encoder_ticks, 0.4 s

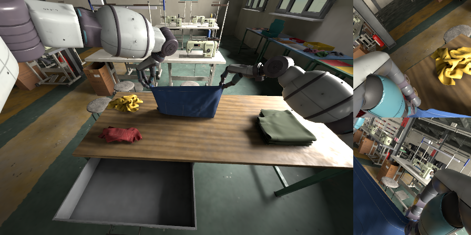R joints 71 57 -40 99 84 -49 -8, 799 -267 1122, 26 30 -92, 74 55 39, 0, tips 21 49 153, 31 63 155, 8 60 154. L joints 129 23 -115 82 84 -104 137, 810 162 1125, 2 2 -100, -10 -99 -2, 0, tips 18 -57 151, 30 -65 155, 3 -63 156. Torso joints 501. Base. Head 0 45. Camera 183 0 1472, 71 0 -71, 0 -100 0
2855,2694,1594,3176,3008,1490,1952,0,21,49,153,31,63,155,8,60,154,3513,2307,738,2979,3001,867,3612,0,18,-57,151,30,-65,155,3,-63,156,501,0,0,2048,2048,2560

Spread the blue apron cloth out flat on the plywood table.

2780,2740,1605,3243,2999,1553,1965,0,26,86,135,28,36,142,8,48,147,3503,2342,732,3076,2981,882,3653,0,26,-88,135,28,-39,142,7,-48,147,501,0,0,2048,2048,2560
